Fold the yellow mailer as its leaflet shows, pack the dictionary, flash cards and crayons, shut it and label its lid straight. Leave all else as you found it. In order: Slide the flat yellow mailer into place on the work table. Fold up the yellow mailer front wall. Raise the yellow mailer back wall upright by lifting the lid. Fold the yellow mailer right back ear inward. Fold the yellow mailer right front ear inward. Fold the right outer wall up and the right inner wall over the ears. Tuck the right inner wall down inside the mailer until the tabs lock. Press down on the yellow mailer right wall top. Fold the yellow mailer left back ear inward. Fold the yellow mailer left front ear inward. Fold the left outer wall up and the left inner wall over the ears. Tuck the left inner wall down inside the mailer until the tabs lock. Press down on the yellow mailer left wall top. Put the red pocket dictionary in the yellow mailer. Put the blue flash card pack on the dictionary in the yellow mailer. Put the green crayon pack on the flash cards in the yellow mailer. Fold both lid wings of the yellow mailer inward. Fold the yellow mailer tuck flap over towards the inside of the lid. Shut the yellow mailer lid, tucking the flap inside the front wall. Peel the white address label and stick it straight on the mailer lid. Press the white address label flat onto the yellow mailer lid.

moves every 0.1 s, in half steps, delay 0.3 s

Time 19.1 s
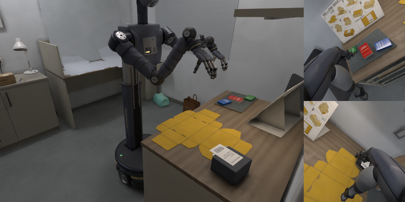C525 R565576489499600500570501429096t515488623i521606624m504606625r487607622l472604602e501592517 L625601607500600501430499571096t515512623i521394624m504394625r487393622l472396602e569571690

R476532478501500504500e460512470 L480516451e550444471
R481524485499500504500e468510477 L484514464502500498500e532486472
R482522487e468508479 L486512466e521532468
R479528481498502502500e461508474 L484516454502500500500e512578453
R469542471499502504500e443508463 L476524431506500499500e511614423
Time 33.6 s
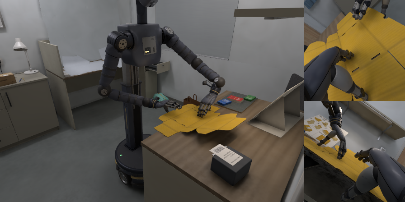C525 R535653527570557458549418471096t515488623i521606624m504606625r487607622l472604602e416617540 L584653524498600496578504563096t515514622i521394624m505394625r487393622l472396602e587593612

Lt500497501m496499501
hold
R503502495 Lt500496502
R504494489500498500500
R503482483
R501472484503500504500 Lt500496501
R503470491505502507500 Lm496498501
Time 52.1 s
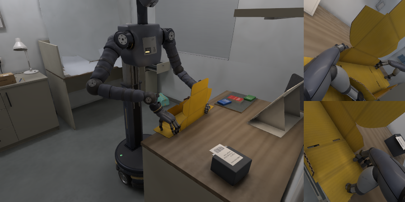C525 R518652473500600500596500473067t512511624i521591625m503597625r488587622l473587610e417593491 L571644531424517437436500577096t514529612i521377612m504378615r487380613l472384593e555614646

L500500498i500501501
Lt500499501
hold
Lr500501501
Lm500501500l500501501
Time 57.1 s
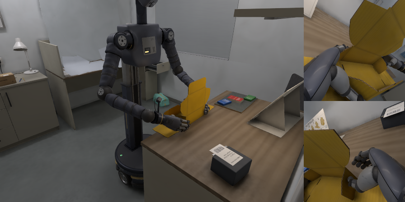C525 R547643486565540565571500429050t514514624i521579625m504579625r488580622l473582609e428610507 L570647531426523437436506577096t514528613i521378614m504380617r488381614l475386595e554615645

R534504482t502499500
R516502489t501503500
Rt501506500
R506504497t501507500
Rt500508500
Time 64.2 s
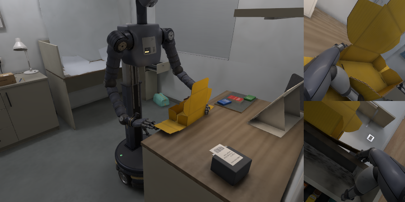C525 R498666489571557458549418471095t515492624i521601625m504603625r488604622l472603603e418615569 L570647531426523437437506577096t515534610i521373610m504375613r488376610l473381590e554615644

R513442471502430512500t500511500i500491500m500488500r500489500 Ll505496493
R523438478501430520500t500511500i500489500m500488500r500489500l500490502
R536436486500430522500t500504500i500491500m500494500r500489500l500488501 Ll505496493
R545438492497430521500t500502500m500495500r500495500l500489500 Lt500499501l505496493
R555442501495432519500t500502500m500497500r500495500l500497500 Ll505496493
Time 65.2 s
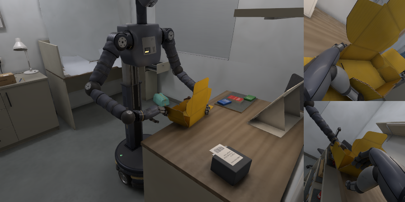C525 R511637488553575539560434546043t515517625i521576626m504574625r488576622l473579609e414600501 L570647530426523437436506577096t514533609i521371609m504374613r488376610l473379588e554615644

R568488543470478527500
R559496539459482535500
R549504536457488534500i500506501m499503501 Lm500501500l507497494
R537506528462494529500i500507500m499504501
R523506514477498518500i500506500
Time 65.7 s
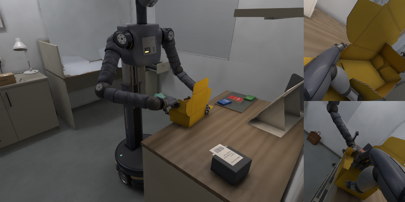C525 R527632499521594528556465575040t515518625i521571625m504574625r488576622l473578609e431597490 L570647530426523437436506577096t514534609i521373609m504374613r488376610l473379588e554615644

Ri500505500
Rm500502501
R506506499
Ri500501500 Ll508497494
L499524506
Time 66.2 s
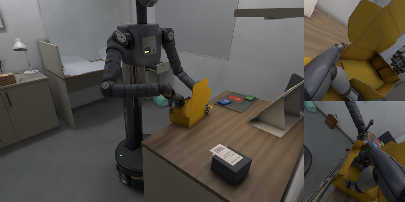C525 R530633502511598514557483580044t515518625i521577625m503576625r488576622l473578609e438594486 L570647530426523437436506577096t514534609i521373609m504375613r488376610l473379588e554615644

Ri500499500 L499514506
Rm501502501 L499506504
Ri500498500 L499500504
Rm500502501 L500500500500496512500m501500500l509497494
L501502496500492510500i501501501
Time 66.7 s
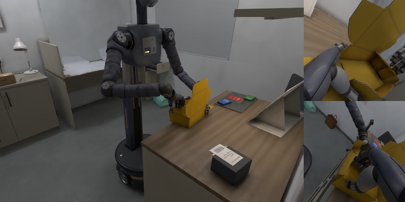C525 R531633502511598514557482580043t515518625i521577625m504575625r488576622l473578609e438595486 L570647530425522438437504577096t514534609i521373610m504375612r488376610l472379588e554615645

Ri500499500 L501502494499490508500t500499500l510498494
L503504491501490506500l511498494
L503504493501494504500t501499500m499500500
Li500499499l511498494
hold
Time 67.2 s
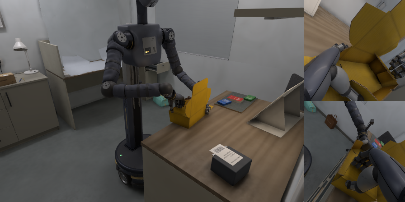C525 R531633502511598514557482580043t515518625i521575625m504575625r488576622l473578609e438595486 L570645529428518433432501573096t514534609i522374611m505375612r488376610l472380589e552616645

Ll512497493
Lt501501499i499497498m500496497r500496497l510494490
L500506498t501502497i499497497m500495495r500493494l508492486
Rm499502501 L498506498t502503497m500496496l507492486
L497506496m500498498l507493487
L497506494l506493486
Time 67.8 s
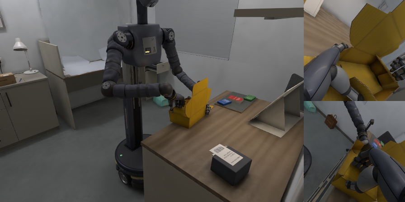C525 R531633502511598514557482580043t515518625i521575625m504575625r488576622l473578609e438595486 L570645529428518433432501573096t514534608i521372609m504373611r488374609l471378587e552616645

L497512494
L497520496
L500530498
R502504498 L500538498i501500500l507497492e493506485
Rm501502500 L500540498t499499501l507497493e496506487
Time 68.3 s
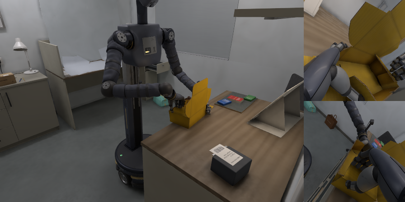C525 R531633502511598514557482580042t515518625i521575625m503575625r488576622l473578609e438595487 L570646528429518433432502573096t516537605i521370607m504370608r488369604l469371578e551616644

Ll507498494
hold
Lt498499501l507498495
Li499500501l507498495
Lt498497503m500502502r500503502l506502501
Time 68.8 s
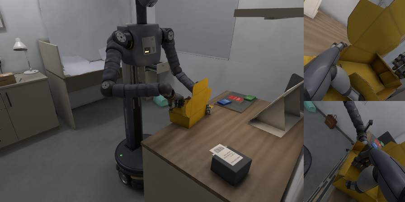C525 R530633503511598514557482580043t515518625i521575625m504576625r488576622l473578609e438595487 L569647528430523432431506573096t516537606i522370607m504370608r488369604l469372578e551616644

R505502493m501500500 L504524499t499495504i499503502m500501501r500506505l503506508
R502500489 L504514499l502507509
R500500488m500499500 L502506498t500495504i500504502m500501501r499505504l501506507
R496498490 L499500496
Rm499498501 L499500496l499502502
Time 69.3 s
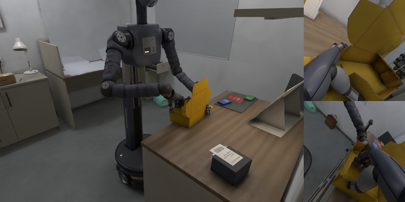C525 R530632502511598514557482580043t515518625i521575625m505577625r488576622l473578609e437595486 L570647528430523432431505572096t514535608i521372608m504371609r488374608l471376585e552616645

R497500496 L499502496t501497502i500501501m500501500l499499499
Lt501497502i500502501m500501500r500501501
Rm500499500 L500504498t502496503i500502502m500502501
Lt502497502l499499499
Rm500499499 L502506498r500501501l499500500
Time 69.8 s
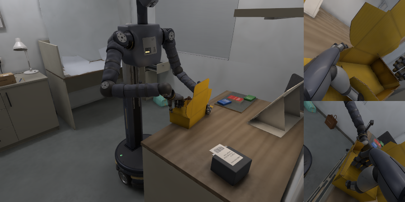C525 R529632501511598514557482580043t515518625i521575625m504576626r488576622l473578609e437594486 L570646528429519433432502573096t514532610i521375610m504373610r487376610l472380590e553616644

Lt502497502i500501501m500501501l499501501
Lr500501501
Li500501501l499500500
Rm500501500 L500514498501498504500t503497503i500502501r500501501
L495522497t503497502
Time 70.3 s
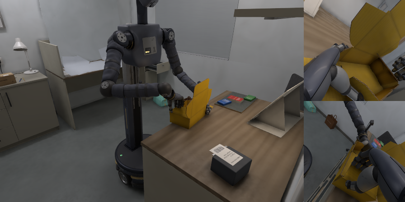C525 R529632500511598514557482580042t515518625i521575625m504574625r488576622l473578609e437594486 L570646528428519433432502573096t514530611i521376612m504375612r487378612l472381591e553616644

L493530497t502498501i500501500l499500500
L493538497t499499500i500498499l500502502
L493538497
Lt498500500
hold
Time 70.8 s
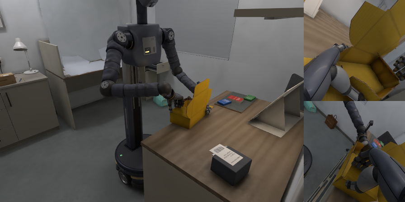C525 R529632501511598514557482580042t515518625i521575625m504575625r488576622l473578609e437594486 L570647527430521432431505572096t517531611i521377612m504375612r487379613l473382591e552616643

hold
L496532499501500518500m500499500l498501501
R509508492500496502500t500506499i500495500m500496500r500494500l500496500
R518520485498488502500 Li500499500
R523536480494484503500m500496500r500494500 Lt500499501
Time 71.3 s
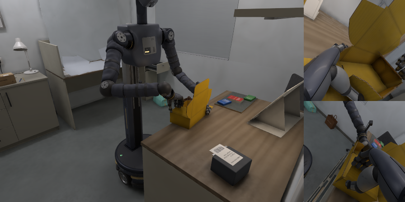C525 R529632501511598514557482580042t515518625i521575625m504575625r488576622l473578609e437594486 L570647527431523431430506572096t515533610i521376611m504374612r487379613l474382591e551616643

R518550485489490508500t500504500i500495500m500496500r500494500l500496500
R509556490484498511500t500498500i500495500m500496500r500494500l500496500
R505556495478500514500i500495500m500496500r500494500l500496500 L494532499
R506550497474500516500i500501500m500496500r500494500l500495500
R506538497476500514500m500496500r500494500l500495500
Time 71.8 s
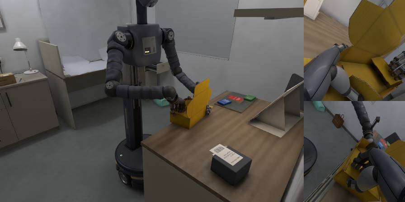C525 R531642498504600506551493586031t515523624i521569625m504569625r488565622l473572609e444595486 L570647527431523431430506572096t515533610i521375611m504374612r487379613l474382592e551616643

R503526495482500511500m500496501r500494500l500495500
R503514493t500507499i500494499m500499500r500501500l500496500
R503506493496500503500
R503504493502500500500t500508499i500494499m500500499r500502499l500498500
R503502493506500499500i500495499m500499499r500499499l500498500
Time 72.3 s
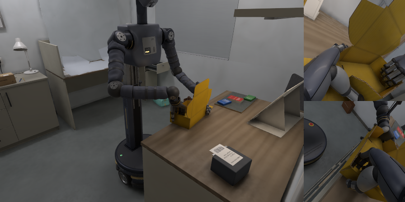C525 R531649498494599490551512585027t515524624i521568625m504565625r488560622l472565610e447595487 L570647527431523431430506572096t515533610i521375611m504374612r487379613l474382592e551616643

R501502492510500496500t501505499m500498499
R501500492511500494500t501506499i500494499
R501500492511500492500t501507499i499493499m500498500l500499500
R501500492511500492500t501508499m500497500
R501502492513500494500t501509498i499491498m500496499l500498500
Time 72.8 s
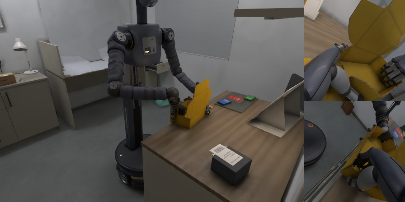C525 R531648497497600495551506586022t515528623i521566625m504564624r488560621l472563609e446595487 L570647527431523431430506571096t515533610i521375611m504374612r487379613l474382592e551616644

R503500491513500494500t501510498i500489497m500495499r500499500l500498500
R503500491513500494500t501511497i500488497m500494498l500498500
R501502492513500494500t501512497i500488497
R501502492513500494500t501513496i500487496m501494498r500498499l500498500
R501502492511500494500t501514496m501494498
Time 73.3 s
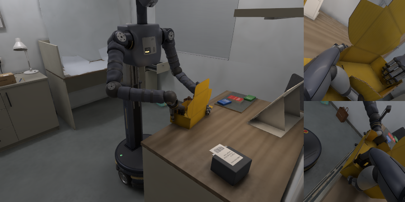C525 R531648497504600506551493586019t515530623i521565626m504563625r488560621l472560609e444596488 L570647527431523431430506571096t515533610i521375611m504374612r487379613l474382592e551616644

R501502492509500494500t502515496i499486496m501493498
R501502492510500496500t502515496i499486496
Rt502516495i499486496m500493498l500499500
R503502495502500500500t502517494i499485495m500492497l500498500
Rt502518494i499485495e497494494
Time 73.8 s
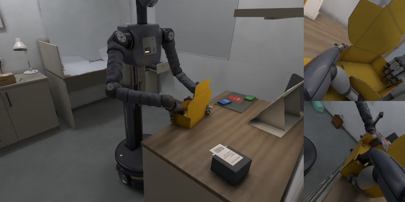C525 R530648496510598516550482584012t515534623i521562625m504560625r487559621l472558609e443597489 L570647527431523431430506571096t515533610i521375611m504374612r487379613l474382591e551616644

Rt503519493i499485494m500493497
Rt503520493i499486495m500494498r500499500l500498500
Rt504520492i499486495m500494498
Rt504521491i499485494
Rt504523490i500484493m501493497r500499500l501498500
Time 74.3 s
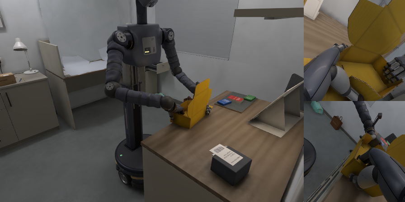C525 R530648496510598516550481584004t515537622i520557625m504555624r488558620l472556610e442596488 L570647527431523431430506571096t515533610i521375611m504374612r487379613l474382591e551616644

Rt504525489i500483493
Rt504526489m501492497r500499500
Rt504527488i498482492r500498500
Rt504528487
hold
Rt504529486i499480491m500491495r500498500
R506504499t505530485
R506508499493500505500
R504514501482500513500t504532483i495479490r501497499
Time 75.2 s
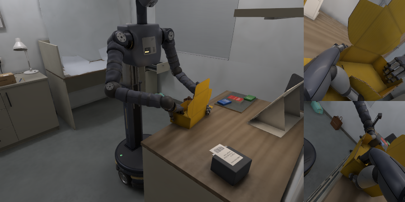C525 R530647495510598516550481584003t516537623i523556625m505554624r488555620l473554610e442596488 L570647527431523431430506571096t515533610i521375611m504374612r487379613l474382591e551616644

R504518501474500516500t503533483m500491496
R504524501474500516500t503534482i495478489
R506528501480500514500
R506532499484500513500t504535481i499477489m500490495
R504532497i500479490m500491496 L496532499
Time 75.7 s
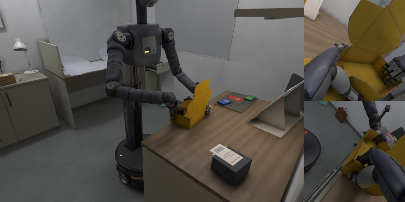C525 R530649496501600498552501586003t517537623i520556625m505554624r488553620l473553610e444595486 L570647527431523431431506572096t515533610i521375611m504374612r487379613l473382591e551616643

R504532497497500505500
hold
hold
R500536498493498509500
R502542498488498512500
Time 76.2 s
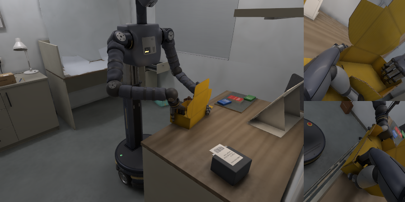C525 R531649496498600492552508585003t518537623i522555625m505553624r488552620l473553610e446594486 L570647527431523431431506572096t515533610i521375611m504374612r487379613l473382591e551616643

R502546498484498513500
R500546498484500513500
R499542496489500510500
R497542494493500509500
R497540492497500507500t502539479r500499500
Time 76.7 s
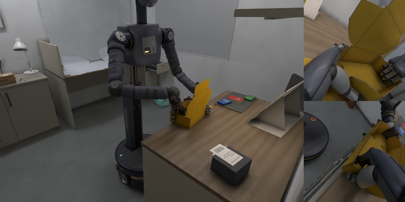C525 R531651496491598481550521584003t519535623i522553624m505551623r488551620l473553610e449594486 L570647527431523431431506572096t515533610i521375611m504374612r487379613l473382591e551616643

hold
hold
R500520498503508504500t500521492i498491496m500497499
R503504504504514501500t500499500i500499500m500499500r500501500
R500498502508510497500t500499500i500501500m500501500r500502500l500502500
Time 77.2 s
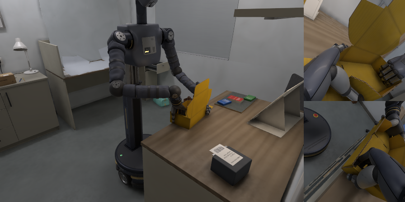C525 R531651496489597479550523583003t519534623i522553624m505551623r488550620l473553610e450594486 L570647527431523431431506572096t515532611i521375611m504374612r487379613l473382591e551616643

R497488496513504492500t501498500i501503500m500503500r500504500l500503500
R497464492517500491500t501498499i501504500m500504500r500505500l500505500
R501442492515500491500t500494500i500510501m500511501r500510501l499511500
R503430493t498495500i499510501m500511501r500511501l500512500
R504430497500500502500t497497501m500510502r499510502l500508500
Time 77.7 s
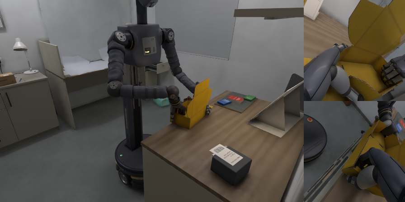C525 R530647497493599489556513582009t519530624i522556624m504554623r488554619l473556610e446594485 L570647527431523431430506571096t515533610i521375611m504374612r487379613l474382592e551616644

R513446506497500505500i499505501r499507501l500506500
R520470513495500505500m500503501
R523494516t499501500
R521508515498500502500
R513510506
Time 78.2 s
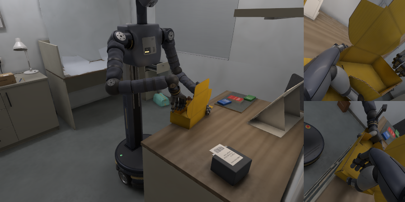C525 R532630499493599489556513582026t516526625i521567625m504567625r488567621l472569610e447590482 L570647527431523431430506571096t515533610i521375611m504374612r487379613l474382592e551616643

hold
hold
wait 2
R506508497
hold
hold
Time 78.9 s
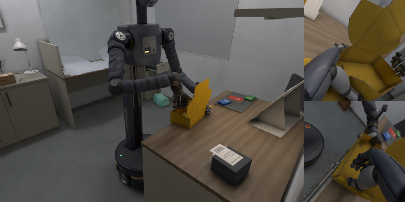C525 R534631501493599488556514582026t515526624i521567625m504567625r488568621l472570610e450590483 L570647527431523431430506571096t515533610i521375611m504374612r487379613l474382592e551616643

hold
R503510495
R503520495
R503526495
R506526497
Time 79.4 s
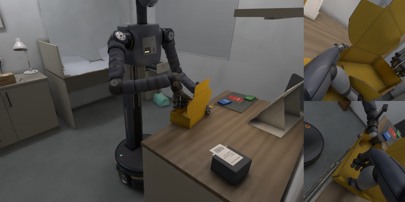C525 R534633501493599488556514582026t515526624i521567625m504567625r488568621l472570610e450591483 L570647527431523431430506571096t515533610i521375611m504374612r487379613l474382592e551616643

R506526497
R503532495
R501536494t499502500
R501540492
R499540492504500501500t498503500
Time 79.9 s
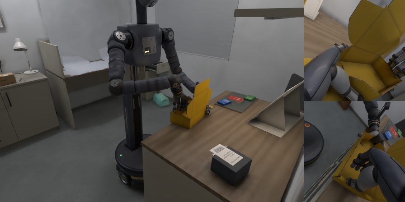C525 R534635501493599487556515581028t516524624i521567625m504567625r488568621l472570610e450591484 L570647527431523431431506572096t515532611i521375611m504374612r487379613l473382591e551616643

Rt497503500
R499538492t497504501
Rt497504501
R499536494t496498501i500506500m500506500r500506500l500506500 Ll499501501
R501530496t496488500i500514500m500514500r500513500l501512500 Ll499500500
R504520497t496476499i500521500m500521500r500517501l500520499 Lt500501499i500499499m500499499r500499499l500499499
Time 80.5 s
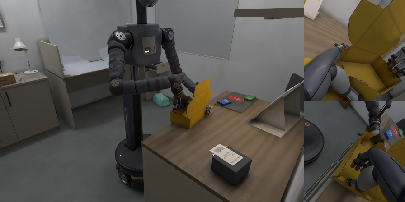C525 R534635501492599486556516581027t516525625i521567625m504567625r487568621l472570610e450591484 L570647527431523431431506572096t515532611i521375611m504374612r487379613l473382591e551616643

R504506497t496475499r500515500 Lt500502498i500498498m500497498r500497498l499498498
R505494495t497474499r500511500 Lt500503497i500496497m500496497r500496497l499498498
R509480494506500497500t501492500l500503499 Lt500503496i500496496m500497497r500496497
R512480488506500497500t502503500
R513490471506500497500t502507501 Lt501502498i500498498l499498498
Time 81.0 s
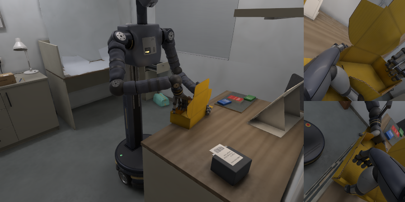C525 R534635502492599488556515581073t512500624i521588626m504588625r487587622l472590609e450592484 L570647527431524431430506571096t515535609i521373609m504371610r488376611l473381590e551616644

R513500459508500497500 Lt501501499
R513512459507500495500t501503500l500499500
R512524465 Ll499498497
R509540482504500499500l501500500 Ll499497497
R509550494502500500500l500501500
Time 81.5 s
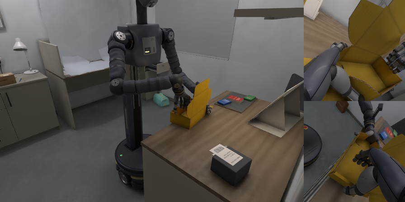C525 R537633495496600493557508582070t515504624i521589626m504589625r487590622l472591608e451590483 L570647527431523431430506572096t515537605i521369606m504370608r487374609l473380589e551616643

R506554499 Ll498497496
R506550499l500499500 Lt501499501i500501501l499498497
R506544499l500500501
R506538499
R504532497 Ll498496495
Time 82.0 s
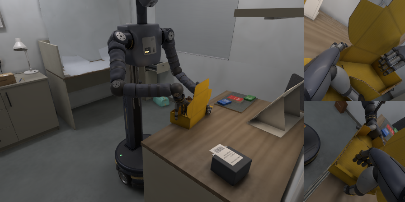C525 R538644494497600494557507582069t515505624i521589626m504589625r487590622l473591608e452594486 L570647527431523431430506572096t515537605i521369607m504370608r487374609l473379589e551616643

R503524495 L496528501
R503526495 L496514503l498496494
R504530497 L499496508l499497496
R504528497 L511486518l499497496
R500532498 L527482530498498512500l499498496
